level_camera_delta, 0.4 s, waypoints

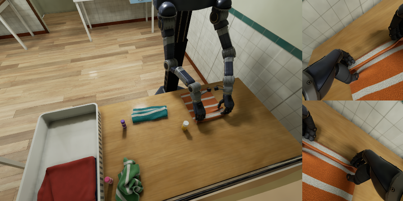R 359 892 517, 12 99 3, 26 -1 -96, 36, tips 15 21 124, 21 72 125, 4 72 125, -12 73 122, -27 75 109. L 533 892 565, -12 99 -3, -26 0 97, 36, tips 15 -22 124, 21 -72 126, 4 -72 125, -12 -73 122, -28 -75 109. Base. Camera 1733, -1 80 59, 100 1 0

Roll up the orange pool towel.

R466420603495499501501t500500500i500500500m500500500r500500500l500500501 L468420605495499497501t500500500i500500500m500500500r500499500l500500500 B500500500
